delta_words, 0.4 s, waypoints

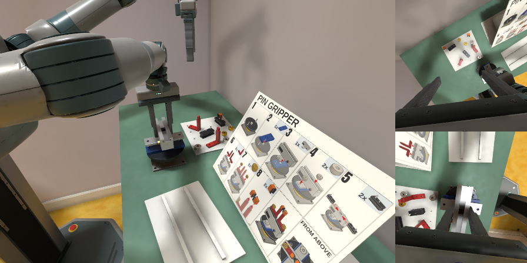R -133 399 615, -1 100 0, -95 -1 -31, 40. L -30 180 803, 0 100 0, -2 0 -100, 128. Base. Camera 519, -2 55 84, 100 3 0

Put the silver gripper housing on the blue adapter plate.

R down 8 near 1 close 39 L right 0 B500500500
